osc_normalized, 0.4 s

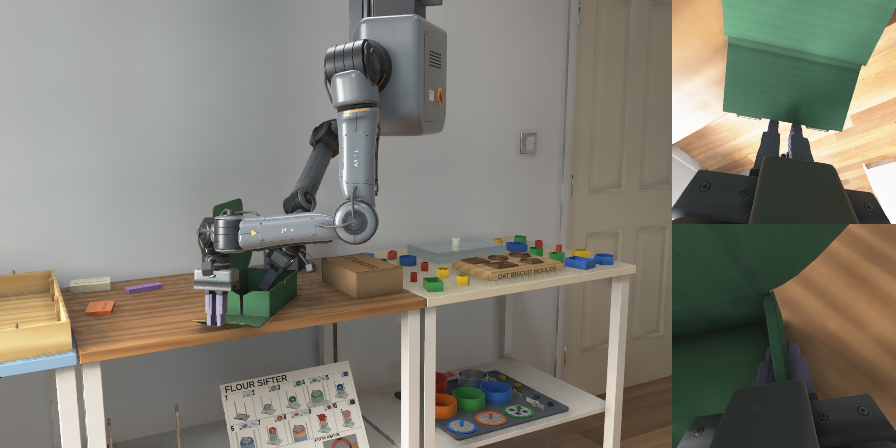R 414 -39 27, 55 4 -83, 10 -99 1, 13. L 354 343 41, -1 12 -99, -99 -11 0, 14. Base. Camera -455 1664 515, 35 -92 -16, -94 -35 -2

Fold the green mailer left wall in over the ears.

[0.000, 0.000, 0.000, 0.000, 0.000, 0.000, 0.89, 0.020, -0.145, 0.096, -0.140, -0.009, 0.003, 0.69, 0.000, -0.002, -0.001]
